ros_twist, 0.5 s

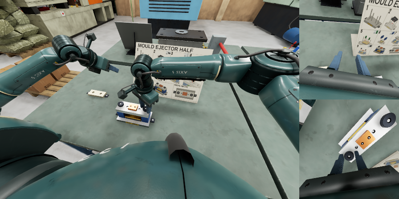R 373 97 965, 0 -1 -100, 56 83 -1, 34. L 511 305 1058, 68 -19 -71, -27 -96 0, 42. Base. Head 13 48. Camera 106 17 1338, 65 15 -75, 22 -98 0

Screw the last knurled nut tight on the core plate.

right_twist: {linear: {x: 0.001, y: 0.000, z: 0.000}, angular: {x: -0.01, y: 0.02, z: 2.02}}
right_gripper: {position: 0.034}
left_twist: {linear: {x: 0.000, y: 0.000, z: 0.000}, angular: {x: 0.00, y: 0.00, z: 0.00}}
left_gripper: {position: 0.042}
cmd_vel: {linear: {x: 0.000, y: 0.000}, angular: {z: 0.000}}
head: {pan: 0.00, tilt: 0.00}
